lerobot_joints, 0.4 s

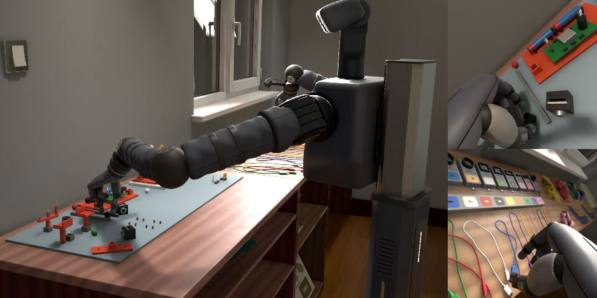R joints 64 66 -45 93 47 -92 49, 572 -498 211, -4 -8 -100, 81 -59 1, 13, tips 15 27 124, 15 66 126, 7 44 74, -10 40 66, -22 39 60. L joints 58 57 -65 88 48 -59 46, 628 362 38, 0 0 -100, -99 -17 0, 14, tips 15 -26 124, 15 -67 125, 6 -44 74, -10 -40 66, -22 -39 59. Torso joints 609. Base. Camera -587 1343 551, 61 -77 -21, -78 -62 2
{"right_j1.pos": 64.2, "right_j2.pos": 65.9, "right_j3.pos": -45.4, "right_j4.pos": 93.1, "right_j5.pos": 46.6, "right_j6.pos": -91.6, "right_j7.pos": 48.7, "right_grip.pos": 13, "right_thumb_x.pos": 14.8, "right_thumb_y.pos": 27.4, "right_thumb_z.pos": 124.5, "right_index_x.pos": 15.1, "right_index_y.pos": 66.2, "right_index_z.pos": 125.8, "right_middle_x.pos": 6.6, "right_middle_y.pos": 43.6, "right_middle_z.pos": 73.9, "right_ring_x.pos": -10.1, "right_ring_y.pos": 40.2, "right_ring_z.pos": 65.8, "right_little_x.pos": -21.5, "right_little_y.pos": 38.7, "right_little_z.pos": 59.8, "left_j1.pos": 58.2, "left_j2.pos": 56.6, "left_j3.pos": -64.9, "left_j4.pos": 88.5, "left_j5.pos": 47.8, "left_j6.pos": -59.4, "left_j7.pos": 45.7, "left_grip.pos": 15, "left_thumb_x.pos": 14.9, "left_thumb_y.pos": -26.4, "left_thumb_z.pos": 124.4, "left_index_x.pos": 15.1, "left_index_y.pos": -67.3, "left_index_z.pos": 125.4, "left_middle_x.pos": 6.3, "left_middle_y.pos": -43.5, "left_middle_z.pos": 74.1, "left_ring_x.pos": -9.7, "left_ring_y.pos": -40.2, "left_ring_z.pos": 65.6, "left_little_x.pos": -21.6, "left_little_y.pos": -39.0, "left_little_z.pos": 59.0, "t1.pos": 608.9, "forward.pos": 0.0, "left.pos": 0.0, "turn_left.pos": 0.0}

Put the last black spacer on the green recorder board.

{"right_j1.pos": 64.2, "right_j2.pos": 65.9, "right_j3.pos": -45.4, "right_j4.pos": 93.1, "right_j5.pos": 46.6, "right_j6.pos": -91.6, "right_j7.pos": 48.7, "right_grip.pos": 12, "right_thumb_x.pos": 14.7, "right_thumb_y.pos": 27.2, "right_thumb_z.pos": 124.4, "right_index_x.pos": 15.1, "right_index_y.pos": 66.4, "right_index_z.pos": 125.8, "right_middle_x.pos": 6.5, "right_middle_y.pos": 43.5, "right_middle_z.pos": 73.8, "right_ring_x.pos": -10.2, "right_ring_y.pos": 40.3, "right_ring_z.pos": 65.8, "right_little_x.pos": -21.3, "right_little_y.pos": 38.6, "right_little_z.pos": 59.8, "left_j1.pos": 57.4, "left_j2.pos": 56.3, "left_j3.pos": -65.1, "left_j4.pos": 87.9, "left_j5.pos": 47.1, "left_j6.pos": -58.4, "left_j7.pos": 46.0, "left_grip.pos": 14, "left_thumb_x.pos": 14.8, "left_thumb_y.pos": -26.3, "left_thumb_z.pos": 124.4, "left_index_x.pos": 14.8, "left_index_y.pos": -66.2, "left_index_z.pos": 125.3, "left_middle_x.pos": 6.6, "left_middle_y.pos": -44.0, "left_middle_z.pos": 73.7, "left_ring_x.pos": -9.8, "left_ring_y.pos": -40.0, "left_ring_z.pos": 65.3, "left_little_x.pos": -21.4, "left_little_y.pos": -39.0, "left_little_z.pos": 59.0, "t1.pos": 608.9, "forward.pos": 0.0, "left.pos": 0.0, "turn_left.pos": 0.0}
